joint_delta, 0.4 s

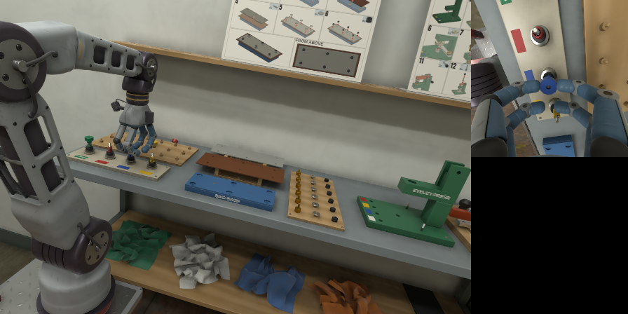R joints 2 -23 121 0 82 8, 540 -8 42, 0 1 -100, 98 -18 0, 21, tips 18 -19 131, 18 17 131, -18 14 130, -18 -15 130. Torso joints 52. Base. Camera -172 -417 379, 92 14 -36, 21 -97 15

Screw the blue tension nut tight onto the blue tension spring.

R483483511500507985482t500515492i500480488m500484490r500517491 B500500500
